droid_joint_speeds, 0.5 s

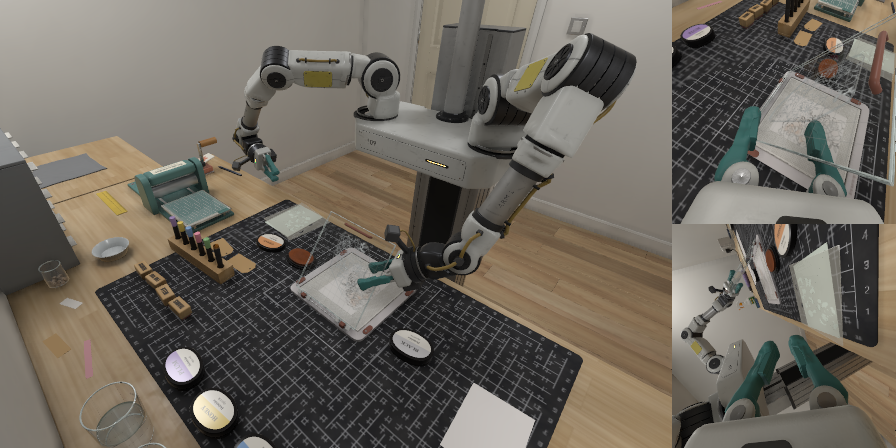R joints 41 79 -30 79 -123 -104 -89, 286 -398 114, 13 92 -37, -5 -37 -93, 12. L joints 42 62 25 113 -109 -37 -172, 445 124 121, 33 -77 -54, -94 -32 -13, 50. Torso joints 740. Camera 887 446 618, -60 -57 -56, -69 72 0

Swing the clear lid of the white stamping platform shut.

[0.01, 0.03, 0.01, -0.04, 0.01, 0.00, 0.01, 0.83, 0.71, 0.61, 0.49, 0.11, -1.16, 0.87, -0.05, 0.31, 0.009]
